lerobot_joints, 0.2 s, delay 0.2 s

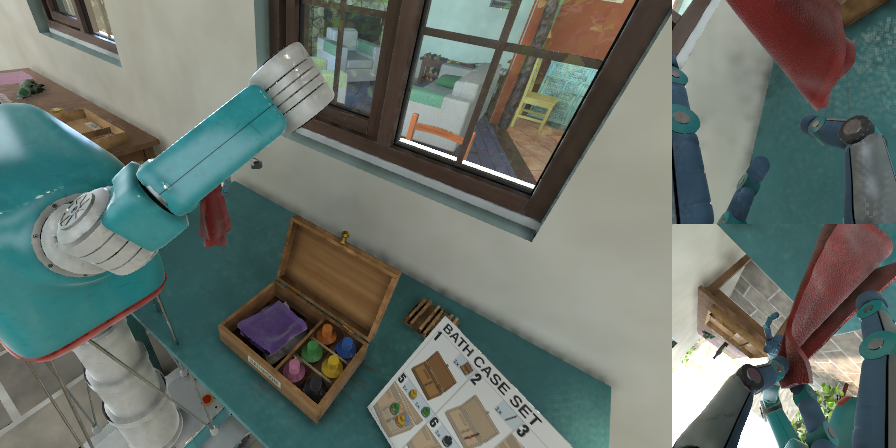R joints 121 49 -117 117 -15 15 30, 379 4 360, 0 71 -70, -100 1 0, 0, tips 0 -3 125, 76 0 122, 0 10 126, -75 0 122. L joints 5 74 -42 134 -144 7 -80, 346 196 207, 54 -76 -35, -83 -55 -9, 40, tips 0 27 123, 94 0 111, 0 -27 123, -94 0 111. Torso joints 553. Base. Camera -80 -699 811, 67 42 -61, 59 -80 10
{"right_j1.pos": 121.2, "right_j2.pos": 49.3, "right_j3.pos": -116.9, "right_j4.pos": 117.5, "right_j5.pos": -15.2, "right_j6.pos": 15.4, "right_j7.pos": 29.8, "right_grip.pos": 0, "right_thumb_x.pos": 0.0, "right_thumb_y.pos": -3.5, "right_thumb_z.pos": 124.6, "right_index_x.pos": 75.6, "right_index_y.pos": 0.0, "right_index_z.pos": 122.1, "right_middle_x.pos": 0.0, "right_middle_y.pos": 10.3, "right_middle_z.pos": 125.5, "right_ring_x.pos": -75.3, "right_ring_y.pos": 0.0, "right_ring_z.pos": 122.2, "left_j1.pos": 4.8, "left_j2.pos": 74.0, "left_j3.pos": -42.4, "left_j4.pos": 133.7, "left_j5.pos": -144.1, "left_j6.pos": 7.1, "left_j7.pos": -79.6, "left_grip.pos": 32, "left_thumb_x.pos": 0.0, "left_thumb_y.pos": 26.7, "left_thumb_z.pos": 123.2, "left_index_x.pos": 93.9, "left_index_y.pos": 0.0, "left_index_z.pos": 110.6, "left_middle_x.pos": 0.0, "left_middle_y.pos": -26.6, "left_middle_z.pos": 123.3, "left_ring_x.pos": -93.6, "left_ring_y.pos": 0.0, "left_ring_z.pos": 110.9, "t1.pos": 553.3, "forward.pos": 0.0, "left.pos": 0.0, "turn_left.pos": 0.0}

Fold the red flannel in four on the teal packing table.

{"right_j1.pos": 126.0, "right_j2.pos": 47.4, "right_j3.pos": -120.6, "right_j4.pos": 118.9, "right_j5.pos": -12.2, "right_j6.pos": 12.3, "right_j7.pos": 35.6, "right_grip.pos": 0, "right_thumb_x.pos": 0.0, "right_thumb_y.pos": 22.8, "right_thumb_z.pos": 104.5, "right_index_x.pos": 75.5, "right_index_y.pos": 0.0, "right_index_z.pos": 122.2, "right_middle_x.pos": 0.0, "right_middle_y.pos": -26.3, "right_middle_z.pos": 95.6, "right_ring_x.pos": -75.3, "right_ring_y.pos": 0.0, "right_ring_z.pos": 122.3, "left_j1.pos": 2.7, "left_j2.pos": 71.9, "left_j3.pos": -41.6, "left_j4.pos": 132.9, "left_j5.pos": -145.2, "left_j6.pos": 5.7, "left_j7.pos": -80.2, "left_grip.pos": 32, "left_thumb_x.pos": 0.0, "left_thumb_y.pos": 26.6, "left_thumb_z.pos": 123.2, "left_index_x.pos": 97.1, "left_index_y.pos": 0.0, "left_index_z.pos": 107.4, "left_middle_x.pos": 0.0, "left_middle_y.pos": -26.5, "left_middle_z.pos": 123.4, "left_ring_x.pos": -97.2, "left_ring_y.pos": 0.0, "left_ring_z.pos": 107.4, "t1.pos": 553.3, "forward.pos": 0.0, "left.pos": 0.0, "turn_left.pos": 0.0}
